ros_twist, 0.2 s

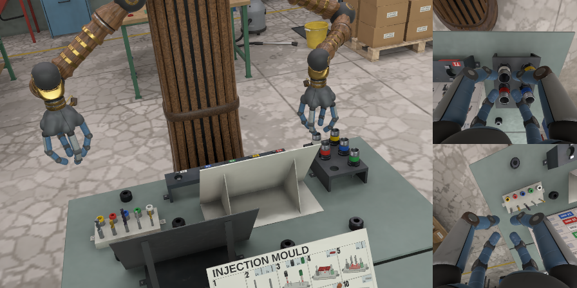R 526 -531 1156, 0 1 -100, 90 43 1, 40, tips 0 -30 179, 30 0 179, 0 30 179, -30 0 179. L 406 379 996, 0 1 -100, -71 70 0, 49, tips 0 35 179, 34 0 179, 0 -34 179, -35 0 179. Base. Camera 1788 -272 1884, -84 14 -53, 23 97 -10

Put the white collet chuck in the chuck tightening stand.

right_twist: {linear: {x: 0.000, y: 0.000, z: 0.000}, angular: {x: 0.00, y: 0.00, z: 0.00}}
right_gripper: {position: 0.040}
right_thumb: {thumb_x: 0.000, thumb_y: 0.000, thumb_z: 0.000}
right_index: {index_x: 0.000, index_y: 0.000, index_z: 0.000}
right_middle: {middle_x: 0.000, middle_y: 0.000, middle_z: 0.000}
right_ring: {ring_x: 0.000, ring_y: 0.000, ring_z: 0.000}
left_twist: {linear: {x: 0.000, y: -0.002, z: -0.031}, angular: {x: -0.02, y: 0.01, z: -0.09}}
left_gripper: {position: 0.050}
left_thumb: {thumb_x: 0.000, thumb_y: 0.000, thumb_z: 0.000}
left_index: {index_x: -0.006, index_y: 0.000, index_z: -0.003}
left_middle: {middle_x: 0.000, middle_y: 0.006, middle_z: -0.003}
left_ring: {ring_x: 0.006, ring_y: 0.000, ring_z: -0.003}
cmd_vel: {linear: {x: 0.000, y: 0.000}, angular: {z: 0.00}}
